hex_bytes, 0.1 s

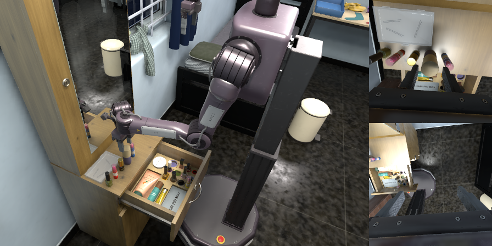R 60 489 1173, 0 100 0, 41 0 91, 110. L -196 894 788, 0 100 0, 41 0 91, 49. Base. Camera 1730, 6 68 73, 100 -8 0

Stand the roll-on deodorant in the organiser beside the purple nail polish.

8008008008008008000007FF8098218008008008E4800800800
